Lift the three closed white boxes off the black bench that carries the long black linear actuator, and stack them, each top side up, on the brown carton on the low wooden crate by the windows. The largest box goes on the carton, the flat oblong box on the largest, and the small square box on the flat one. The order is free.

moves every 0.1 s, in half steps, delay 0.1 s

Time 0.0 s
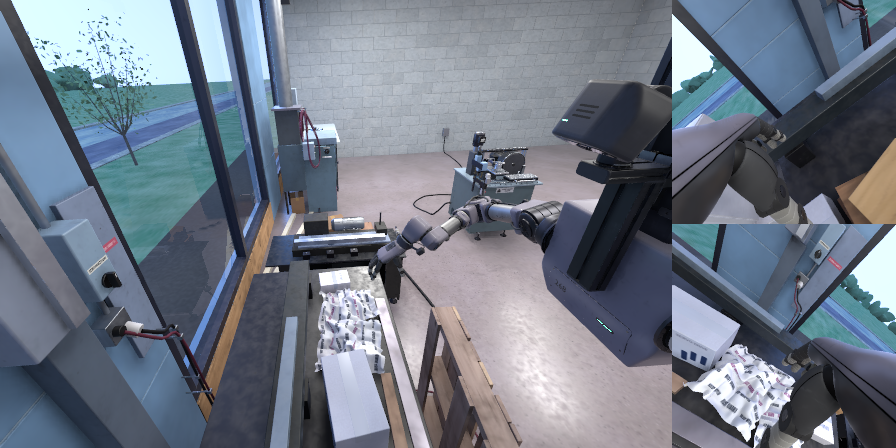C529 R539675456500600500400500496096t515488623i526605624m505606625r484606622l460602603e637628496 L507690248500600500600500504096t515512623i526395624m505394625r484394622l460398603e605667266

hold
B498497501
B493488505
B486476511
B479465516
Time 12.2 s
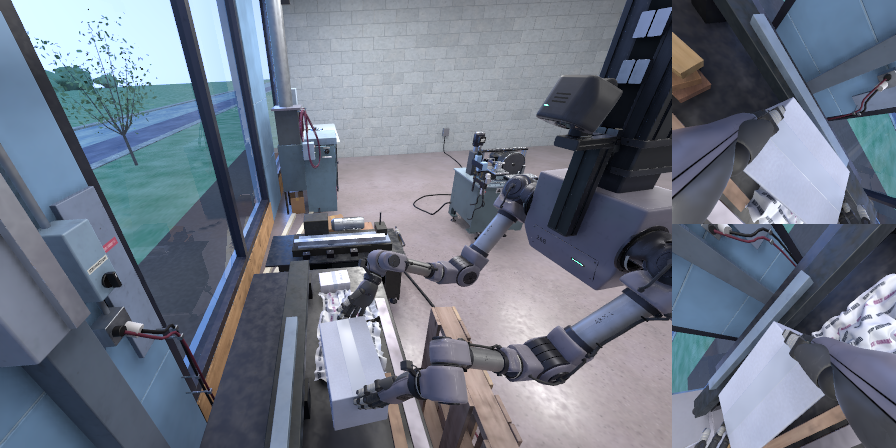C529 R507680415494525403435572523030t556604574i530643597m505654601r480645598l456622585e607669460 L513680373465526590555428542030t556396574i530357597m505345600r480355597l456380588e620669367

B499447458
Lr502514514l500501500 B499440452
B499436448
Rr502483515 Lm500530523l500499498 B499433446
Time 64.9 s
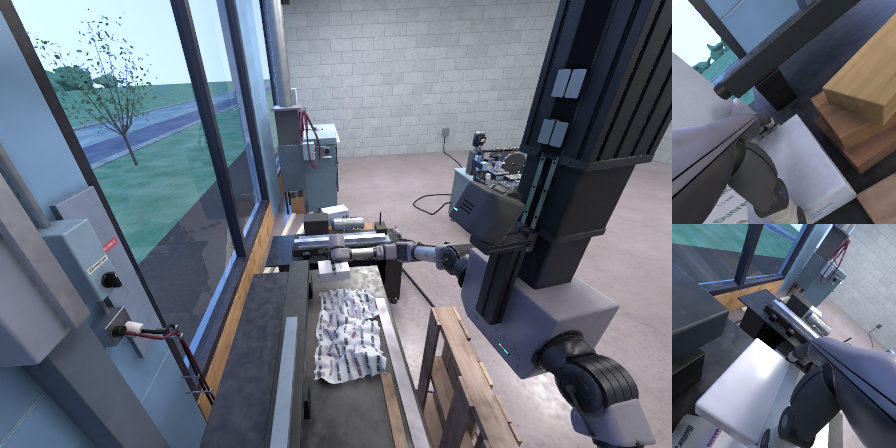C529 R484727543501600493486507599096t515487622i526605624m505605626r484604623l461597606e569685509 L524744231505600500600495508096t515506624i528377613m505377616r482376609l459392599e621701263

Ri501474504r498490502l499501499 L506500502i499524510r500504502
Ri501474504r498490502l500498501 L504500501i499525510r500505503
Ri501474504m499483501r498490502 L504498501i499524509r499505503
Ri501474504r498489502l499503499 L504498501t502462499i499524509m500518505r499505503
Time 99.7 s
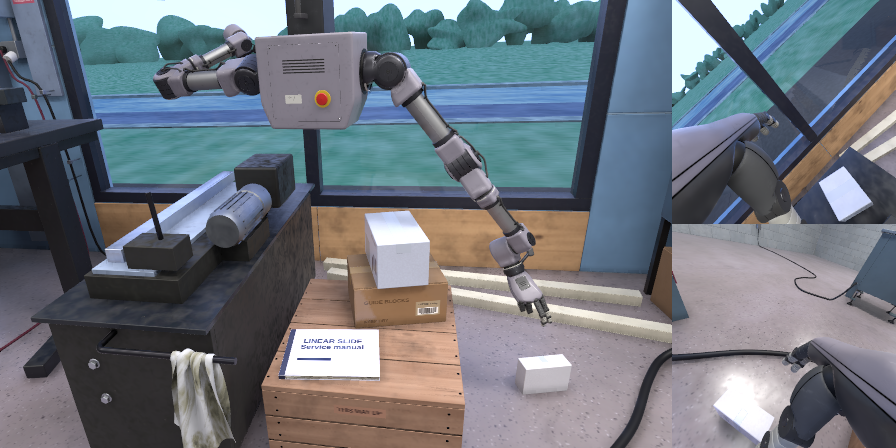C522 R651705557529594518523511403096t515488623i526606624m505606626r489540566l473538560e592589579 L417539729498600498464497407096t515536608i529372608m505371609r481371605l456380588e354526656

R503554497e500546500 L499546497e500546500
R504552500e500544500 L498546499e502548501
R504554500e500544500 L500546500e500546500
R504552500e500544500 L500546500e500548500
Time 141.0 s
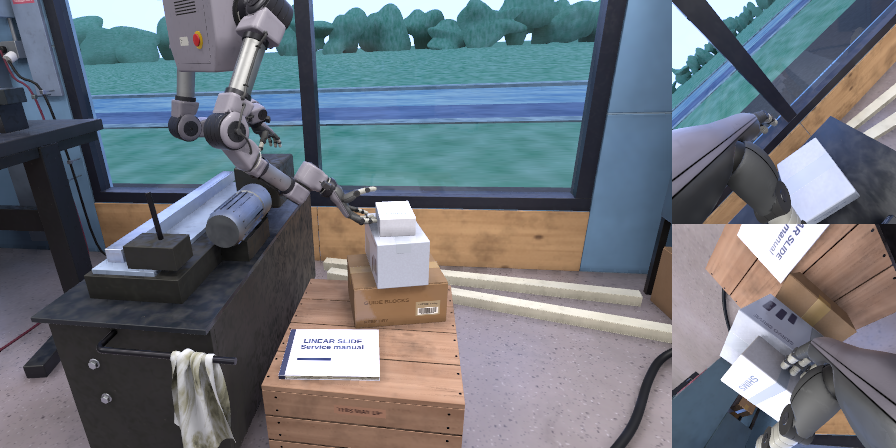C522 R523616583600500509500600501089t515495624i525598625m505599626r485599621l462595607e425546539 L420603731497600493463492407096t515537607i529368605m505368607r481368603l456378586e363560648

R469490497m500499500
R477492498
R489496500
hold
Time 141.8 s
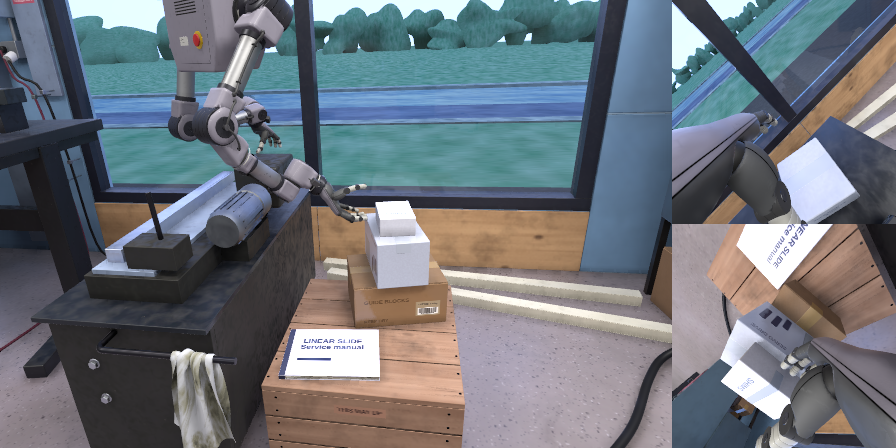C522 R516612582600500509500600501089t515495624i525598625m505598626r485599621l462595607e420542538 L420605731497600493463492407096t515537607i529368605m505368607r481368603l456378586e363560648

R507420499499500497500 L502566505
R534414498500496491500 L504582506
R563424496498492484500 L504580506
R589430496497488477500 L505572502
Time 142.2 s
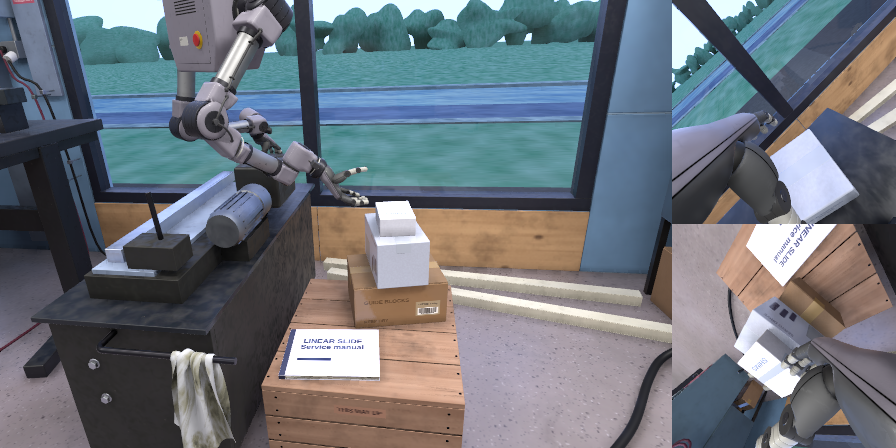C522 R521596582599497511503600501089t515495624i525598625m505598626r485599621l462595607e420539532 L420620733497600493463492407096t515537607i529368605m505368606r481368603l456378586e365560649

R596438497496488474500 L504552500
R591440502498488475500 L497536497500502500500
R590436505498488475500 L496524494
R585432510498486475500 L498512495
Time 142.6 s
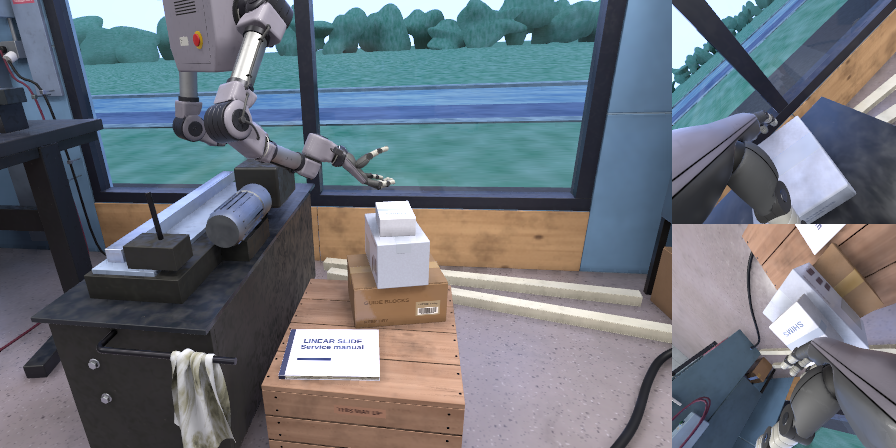C522 R540582582596480520521598500089t515495624i525598625m505598626r485599621l462595607e442538521 L421630732497600492462492408096t515537607i529368605m505368606r481368603l456378586e366560650

R582428513500486476500
R575428514500488476500
R565434516500490480500
R549450513500492485500
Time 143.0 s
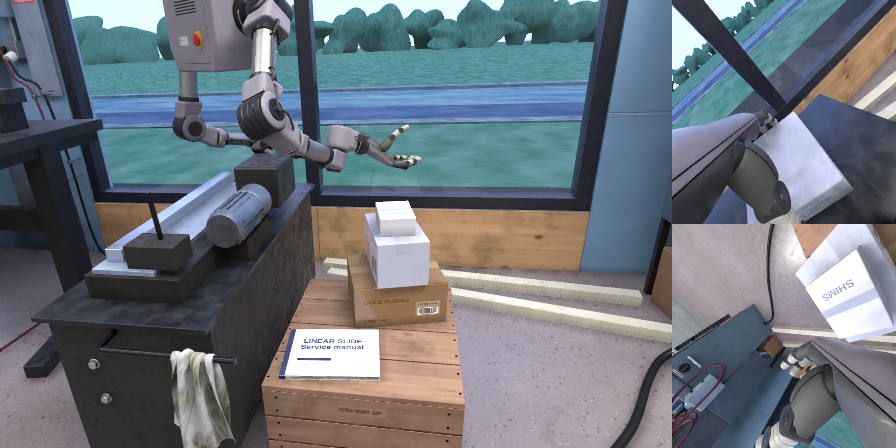C522 R557566585588464529537593502089t515495624i525598625m505598626r485599621l462595607e462533514 L421631732497600493462492408096t515537607i529368605m505368606r481368603l456378586e366560650

R531466509500496489500
R512484503 L498500499
hold
hold
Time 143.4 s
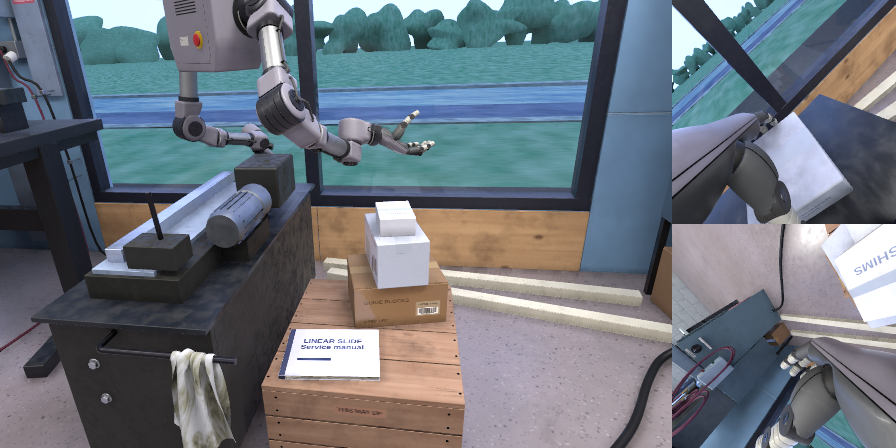C522 R562560587585458532543590503089t515495624i525598625m505598626r485599621l462595607e468532513 L421631732497600493462492408096t515537607i529368605m505368606r481368603l456378586e366560650

hold
Lt500498501i500503502m500502501r500501501l501503503
Lt500494504i499506505m500505505r501505504l501505506
Ll501505506
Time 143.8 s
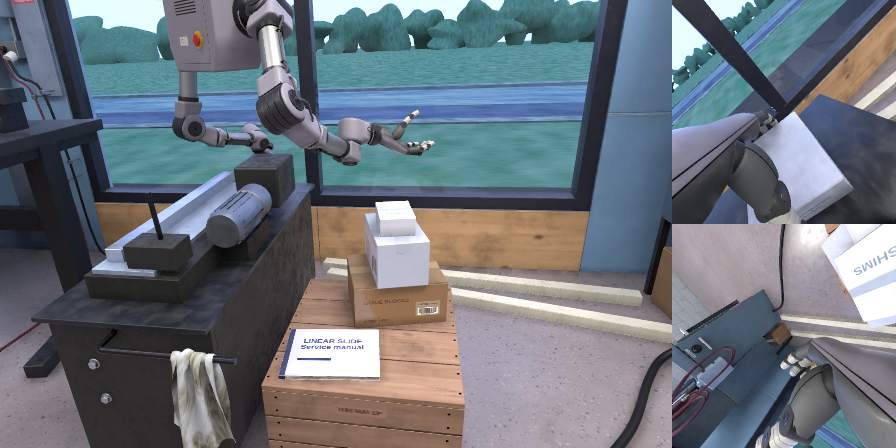C522 R562560587585458532543590503089t515495624i525598625m505598626r485599621l462595607e467532513 L421631732497600493462492408096t515534609i529371607m505370608r481370604l457382591e366560650

Lt500496505i500499500m500505504r500504504l501505505
R500500500 Lt500496505m500506504r500504504l501505504
Lt500495505i500499499m500501501r500504504l501505504
Lt500495503r500500499l501505504
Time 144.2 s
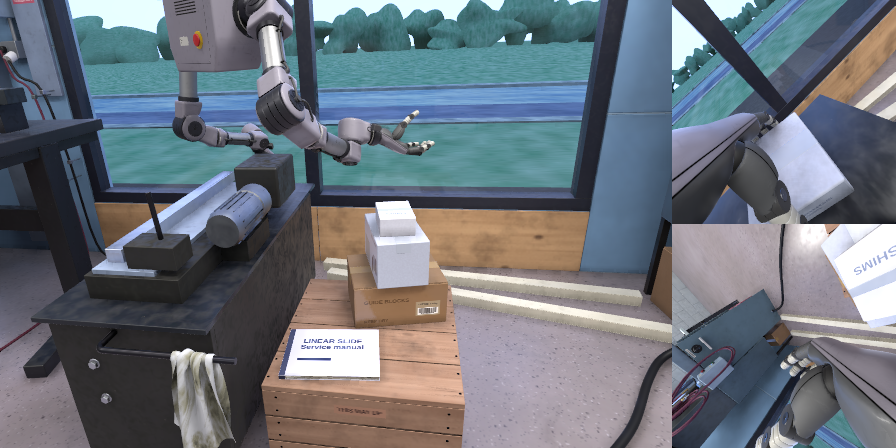C522 R562560587585458532543590503089t515495624i525598625m505598626r485599621l462595607e467532513 L421631732497600493462492408096t515528615i529370608m505373612r482374609l458389596e366560650

Lr500499499l501504504
Ll501505503
R500500500 Lm500501500l501505503
Ll501506504
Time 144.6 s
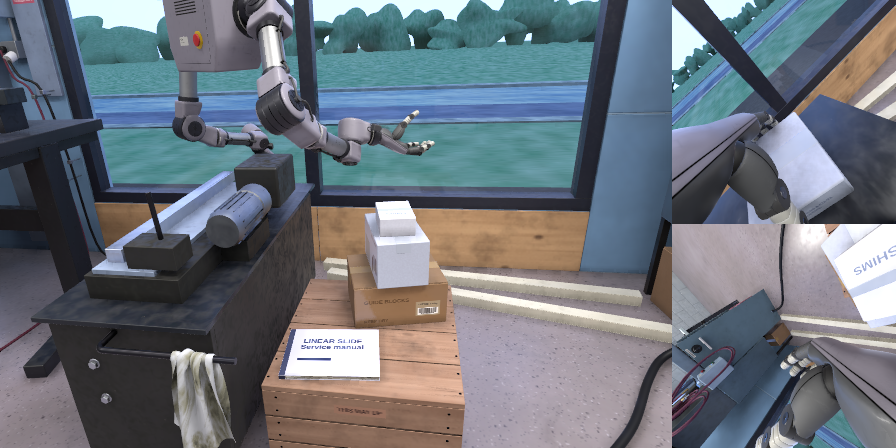C522 R562560587585458532543590503089t515495624i525598625m505598626r485599621l462595607e467532513 L421631732497600493462492408096t515525617i529371608m505373612r482373607l460395601e366560650

Ll501506504
Lt500499501i500502502m500502501r500501500l499496497
Lt500490505i500508505m500505502r500502501l497487490
Lt499475509i499514507m500509503r500504502
Lt500462509i499519508m500512504r500504503
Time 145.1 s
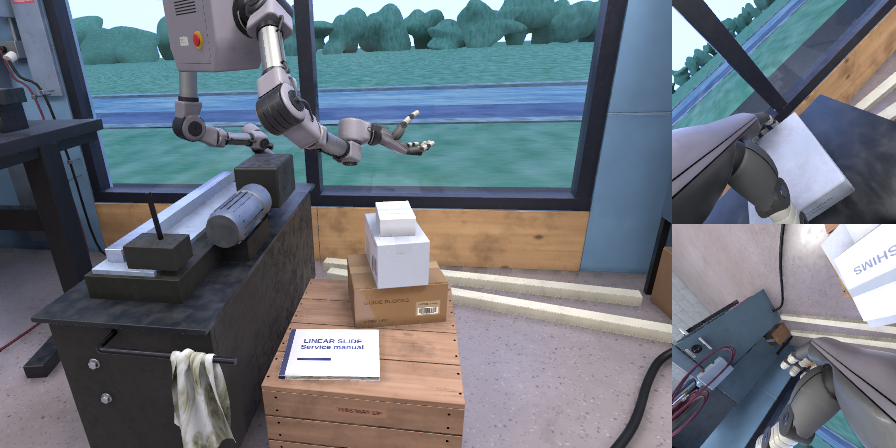C522 R562560587585458532543590503089t515495624i525598625m505598626r485599621l462595607e467532513 L421631732497600493462492408096t515519620i528374610m505374612r482374608l458388596e366560650

Lt500468506i500516507m500510503r500504502
Lt501463504i498527512m500521510r500503502l500501501
Lt502460501i498528513m500522510r500504502l501505504
Lt502461500i498529512l502508506
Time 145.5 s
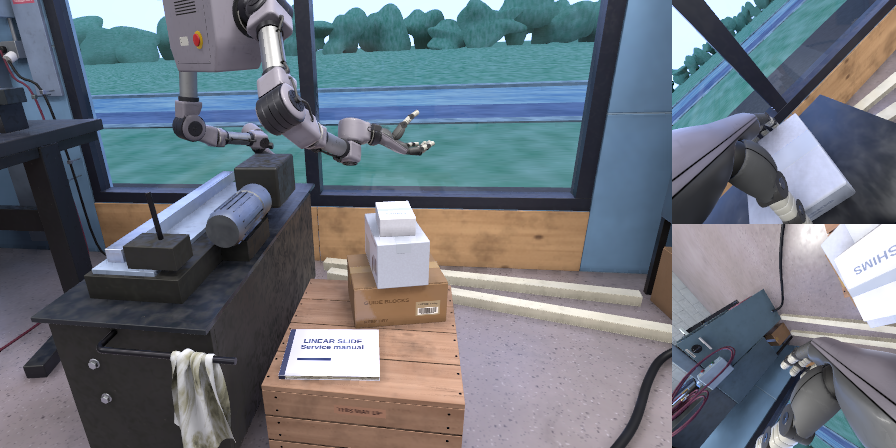C522 R562560587585458532543590503089t515495624i525598625m505598626r485599621l462595607e467532513 L421630732497600493462492408096t514508624i528377613m505377615r482376610l457385594e366560650

Li498528511r500504502l502507506
Li498528510r500504502
hold
Li498527510m500519505
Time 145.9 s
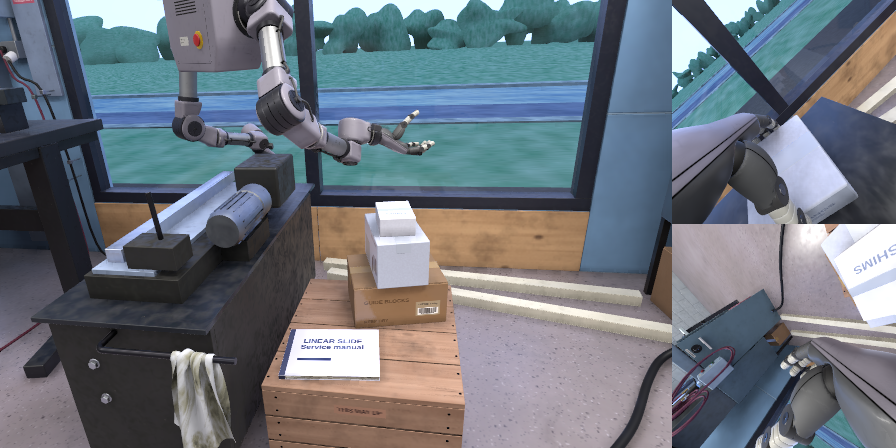C522 R562560587585458532543590503089t515495624i525598625m505598626r485599621l462595607e467532513 L421630733498600495462495408096t515507623i528378614m505379617r482378611l459393600e366560649

Li498527510r500504502
L496504494t502461501i498527510r500504502
Li498527510m500518505r500504502
L496502494t502461500i499526509r500504502
Li499526509r500504502
L498500495i499526509r500504502
L497498497i499526509r500504502
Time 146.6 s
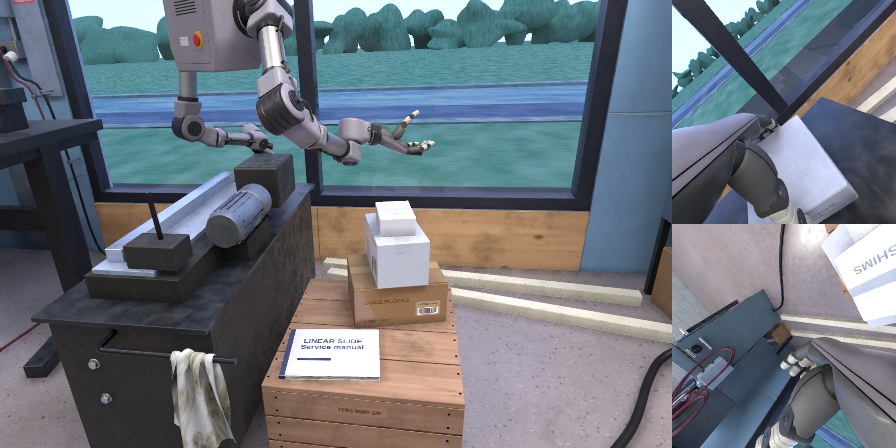C522 R562560587585458532543590503089t515495624i525598625m505598626r485599621l462595607e467532513 L421630732498600495462495408096t515508623i528378614m505379617r482378611l459394600e366560649

Lt503460500i499526509m500517504r499504502
L499496497i499525509r499504502
Lt503459500i499525509m500516504r499504502
L500494500i499525509r499504502
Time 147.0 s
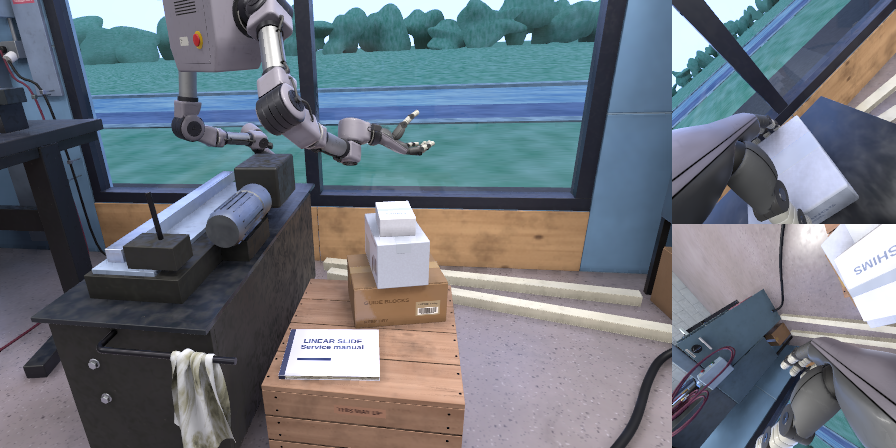C522 R562560587585458532543590503089t515495624i525598625m505598626r485599621l462595607e467532513 L421630732497600494462493408096t515508623i528379615m505379617r482379611l459394600e366560649

L500492500i499525509r499505502
L500490500i499524509r499505502
L501490503t503458500i499524509m500515504r499505502
L502486505i499524509r499504502
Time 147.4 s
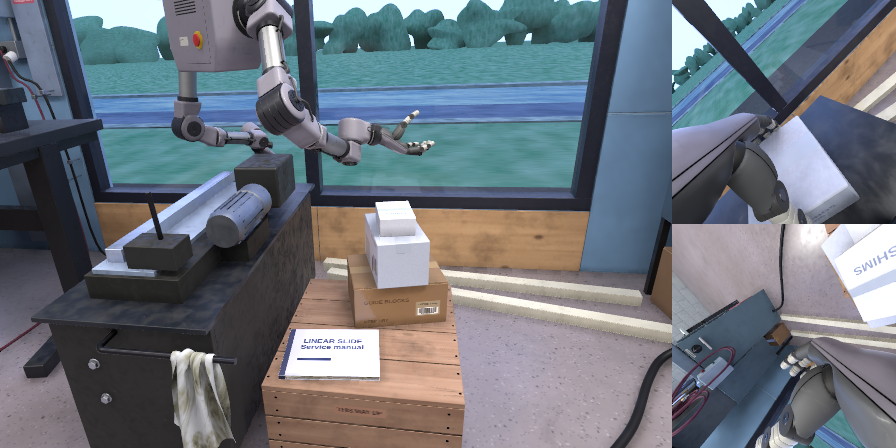C522 R562560587585458532543590503089t515495624i525598625m505598626r485599621l462595607e467532513 L420629731497600493462492408096t515509623i528379615m505380618r482379612l459394600e365560649

L502484505i499524508r499504502
L501482503t503457500i499523508m500514503r499504502
L499482502i499523508r499505502
L501474503i499523508r499505502
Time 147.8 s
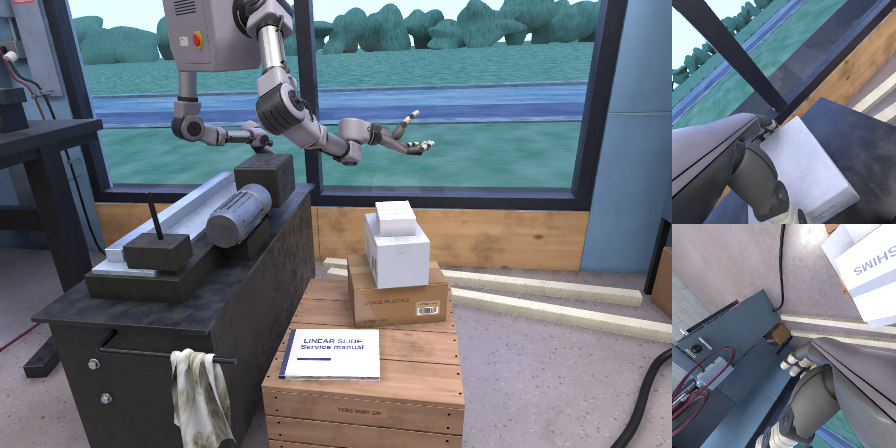C522 R562560587585458532543590503089t515495624i525598625m505598626r485599621l462595607e467532513 L420627732497600492462492408096t515509623i528379615m505380618r482379612l459394600e365560649

L501474503i499523508r499505502
L501480503t503456500i500523508m500513503r499505502
L501488503i500523508r499505502
Li500523508r499505502
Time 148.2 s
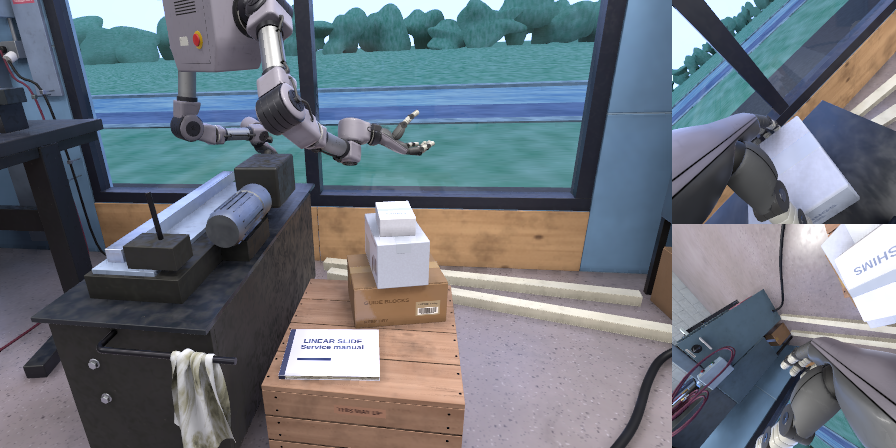C522 R562560587585458532543590503089t515495624i525598625m505598626r485599621l462595607e467532513 L421624732497600492462492408096t515508623i528379615m505379618r482379612l459394600e365560649

Li500522508r499505502
Li500522508r499505502
L499494502i500522508r499505502
L499492502i500522508m500512503r499505502
L499486502i500522508r499505502
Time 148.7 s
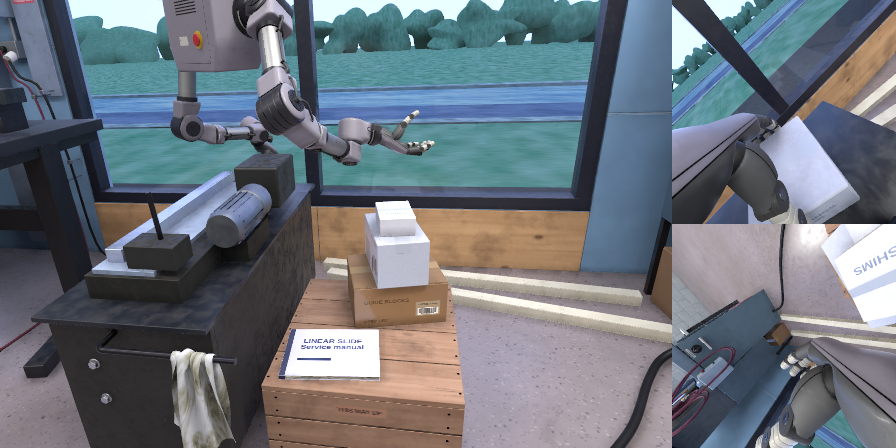C522 R562560587585458532543590503089t515495624i525598625m505598626r485599621l462595607e467532513 L420624732497600492462492408096t515509623i528379615m505379618r482379612l459394600e365560649

L501476503t503455500i500522508r498505502
L501462503i500522508r498505502
L501450503t503455499i500522508r498505502
L502436505i500521508r498505502
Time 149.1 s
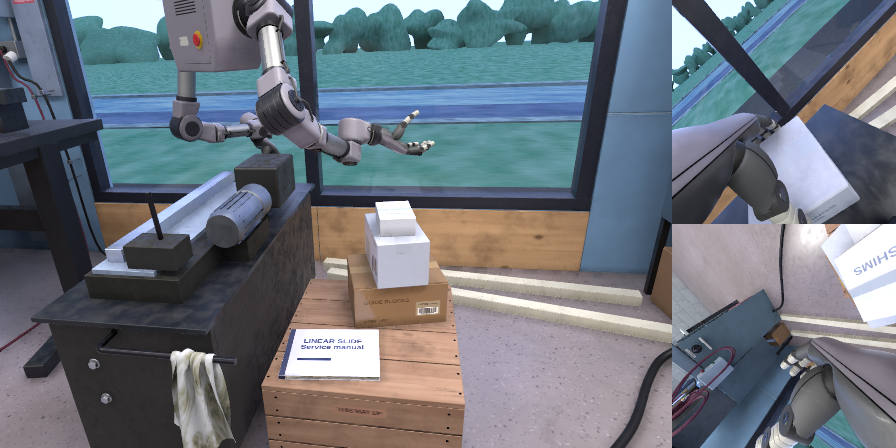C522 R562560587585458532543590503089t515495624i525598625m505598626r485599621l462595607e467532513 L421617732497600492462492408096t515508623i528379615m505379618r482379612l459394600e364560649

L504422506503502499500t503454499i500521508m500511502r498505502
L509416509503508499500i500521508r498505502
L516410509503516499500i500522508r498505503
L521412512502522496500i500522508r498505503
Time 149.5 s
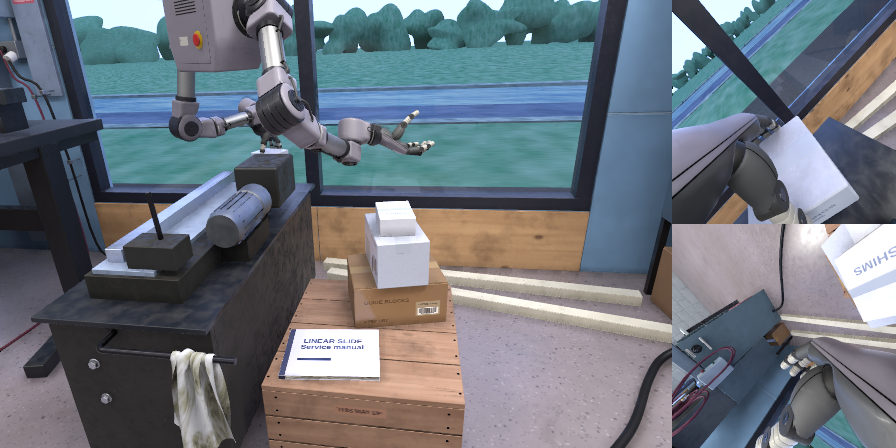C522 R562560587585458532543590503089t515495624i525598625m505598626r485599621l462595607e467532513 L422601733497600494457493410096t515508623i528378615m505379617r482379612l459394600e363560651

L525410513504528495500i500522508r498506503
L524418515503528497500t503455499i500522508r498507503
L525424513503526497500i501522508r498507503
L521436512502522496500i501522508r498507503
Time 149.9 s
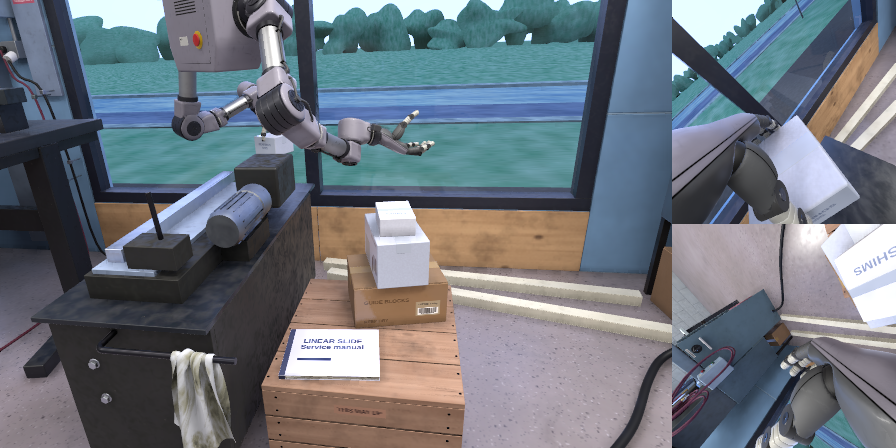C522 R562560587585458532543590503089t515495624i525598625m505598626r485599621l462595607e467532513 L427585735499600497440497420096t515508623i528378615m505379617r482379612l459394600e363560659

L517446510502518496500i501522508r498507503
L510462507502514496500i501522508r498507503
L506474505503508499500i501522508r498507503
Li501521508r498507503
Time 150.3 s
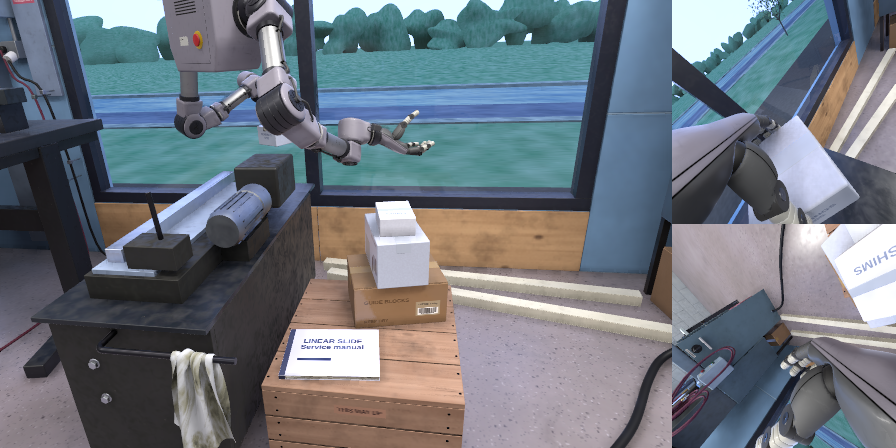C522 R562560587585458532543590503089t515495624i525598625m505598626r485599621l462595607e467532513 L430577737500600498432498427096t515508623i528378615m505379617r482379612l459394600e363560666

Li501521508r498507503
Li501521508r498507503
Li501521508r498507503
Li501521508r498507503
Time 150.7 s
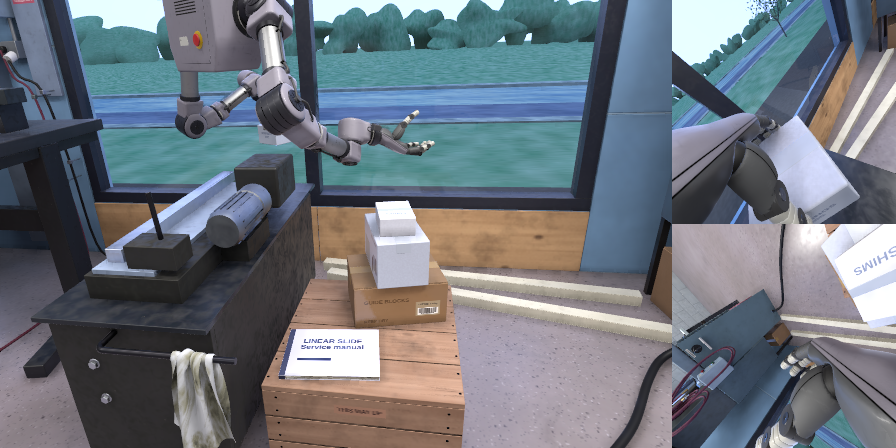C522 R562560587585458532543590503089t515495624i525598625m505598626r485599621l462595607e467532513 L430577737500600498432499427096t515508623i528378615m505379617r482379612l459394600e363560666

Li501521508r498507503
Li501521508r498507503 B499498498
Li501521508r498507503 B495494490
Li501521508r498507503 B490488479
Li501521508r498507503 B484481468
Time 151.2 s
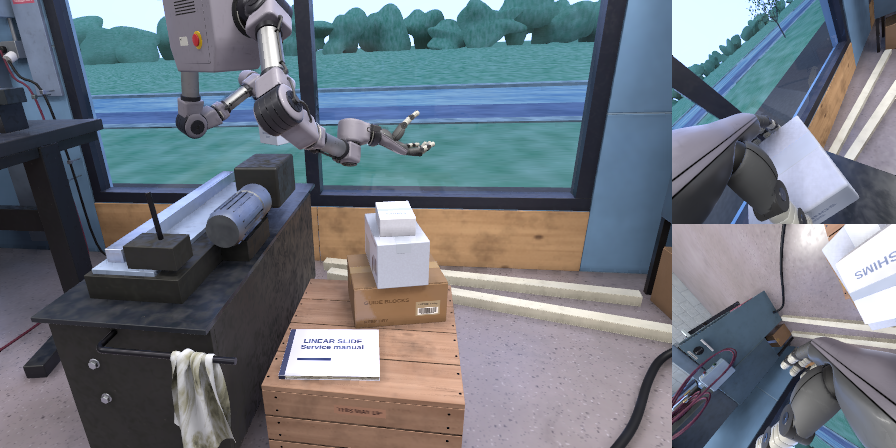C522 R562560580586458529543590502089t515495624i525598625m505598626r485599621l462595607e465532509 L434576734500600499430499429096t515508623i528378615m505379617r482379612l459394600e365560664

Li501521508r498507503 B478475458
Li501521508r498507503 B472469447
Li501521508r498507503 B468465440
Li501521508r498507503 B465461433
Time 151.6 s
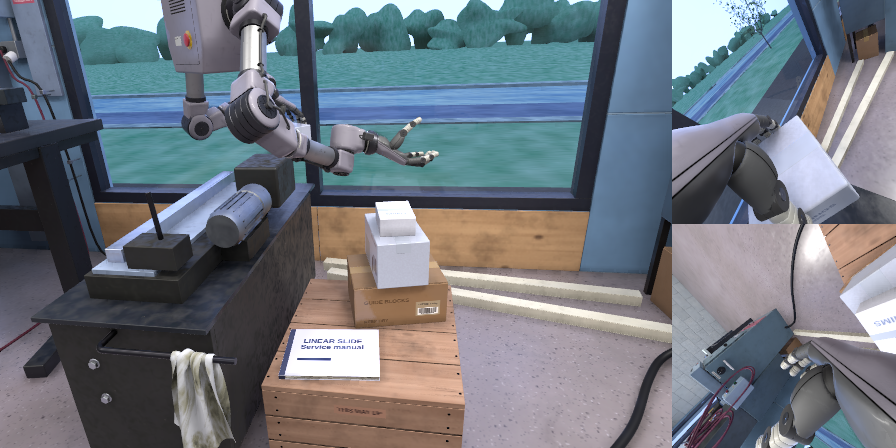C522 R556560542589458516543590496089t515495624i525598625m505598626r485599621l462595607e450532486 L452577712499600498420498440096t515508623i528378615m505379617r482379612l459394600e374560654

Li501521508r498507503 B461457426
Li502521508r498507503 B458455422
Li502521508m500511503r498507503 B458455421
Lt502455499i502520508r498507503 B456454418
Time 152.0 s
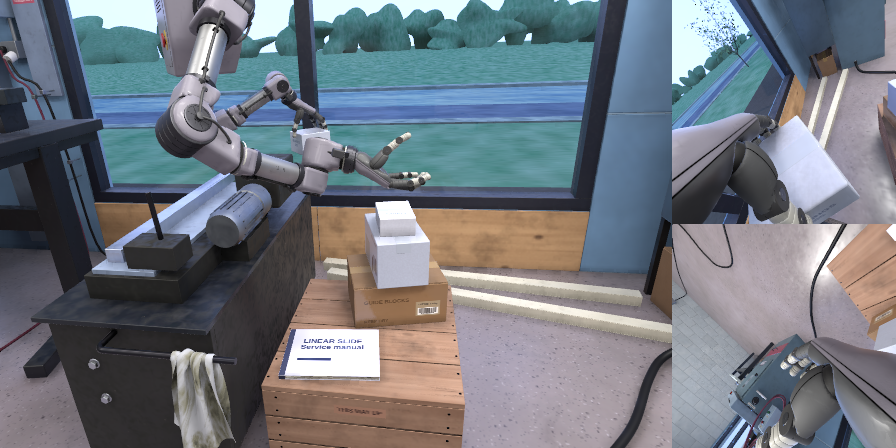C522 R537560485591458496541590486089t515495624i525598625m505598626r485599621l462595607e420532454 L473577675499600499409498459096t515508623i528378615m505379617r482379612l459394600e384560636

Li502520508r497507503 B457454420
Li502520508r497507503 B459455422
Li502520508r497507503 B461458426
Li502520508r497507503 B463461431
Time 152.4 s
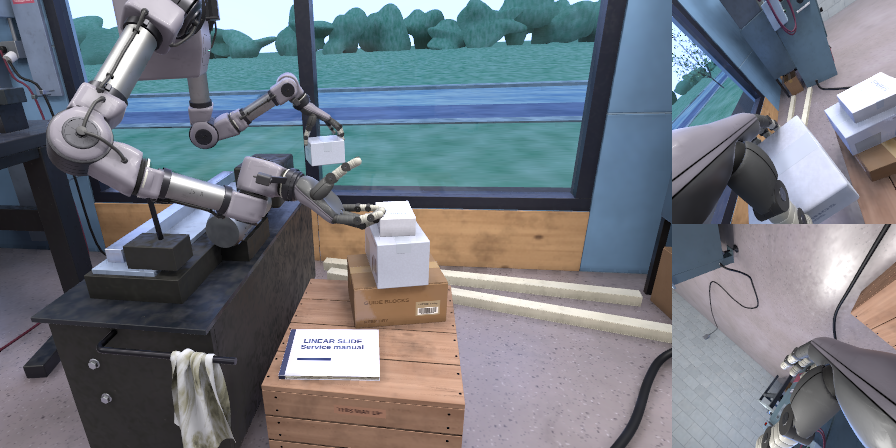C522 R504560433588458475536590477089t515495624i525598625m505598626r485599621l462595607e383532430 L486577632499600499402498481096t515508623i528378614m505379617r482379612l459394600e390560615

R500502504500500500500 Li502520508r497507503 B467464438
Li502520508r497507503 B471468445
Li502520508r497507503 B477473454
R503500503 Li502520508r497507503 B482479465
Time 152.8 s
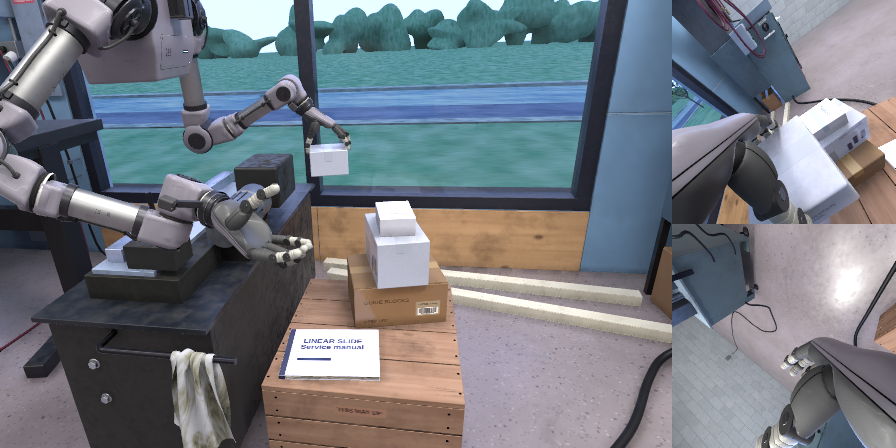C522 R473560402583459462532590471089t515495624i525598625m505598626r485599621l462595607e354532419 L488577601498600499400498498096t515508623i528378614m505379617r482379612l459394600e391560600

Li502520508r497507503 B488486476
Li502520508r497507503 B494492487
Li502520508r497507503
Li502520508r497507503
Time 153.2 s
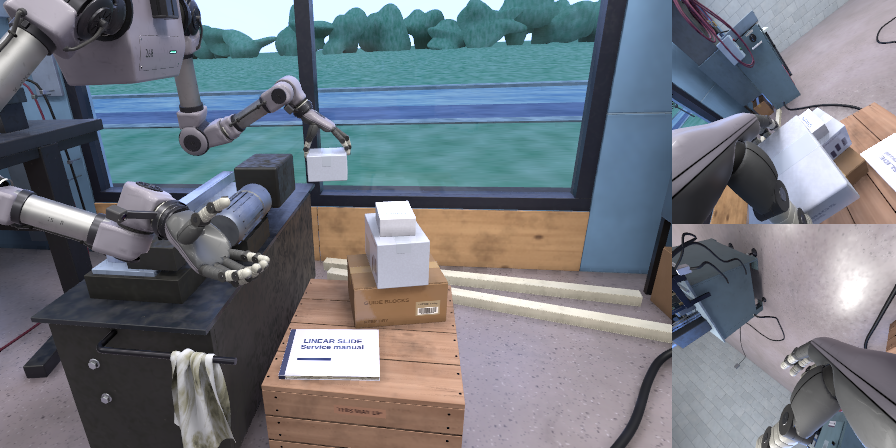C522 R463560394581459458531590470089t515495624i525598625m505598626r485599621l462595607e346531416 L488577593498600499400498502096t515508623i528378614m505379617r482379612l459394600e391560596

Li502520508r497507503
Li502520508r497507503
Lt503455499i502520508r497507503
Li502520508r497507503
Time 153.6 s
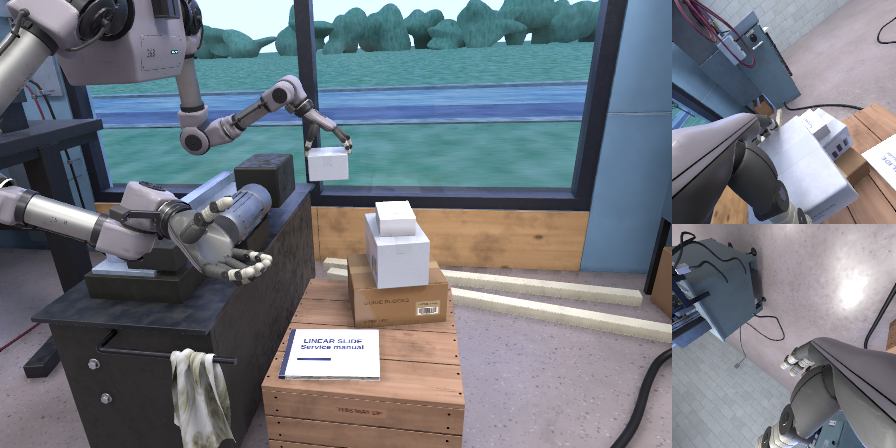C522 R464560395580458458531590470089t515495624i525598625m505598626r485599621l462595607e346532417 L488577593499600499400499502096t515508623i528378614m505379617r482379612l459394600e391560596

Li502520508r497507503
Li502520508r497507503
Li502520508r497507503
Li502520508r497507503
Li503519508r497507503
L509496500i503519508r497507503
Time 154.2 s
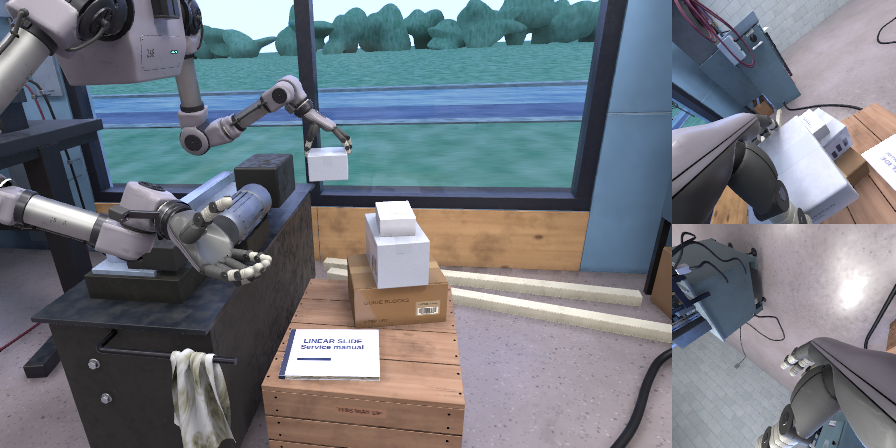C522 R464560395580458458531590470089t515495624i525598625m505598626r485599621l462595607e346532417 L488577593499600499400499502096t515508623i528378614m505379617r482379612l459394600e391560596

L519498497i503520508r497507503
L534502493i503520508r496507503
L548506491i503520508r496507503
L565510487i503519508r496507503
